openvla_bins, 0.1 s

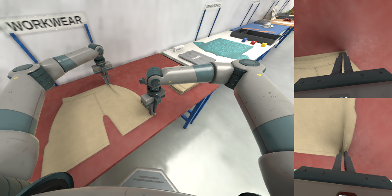R 33 88 609, 0 68 73, 82 -42 39, 10. L -319 -123 804, 0 68 74, 81 -43 39, 8. Base. Head 5 47. Camera 521, 0 -68 -73

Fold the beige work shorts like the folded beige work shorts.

125 126 124 128 128 128 11 127 127 125 130 128 128 16 128 128 128 128 128
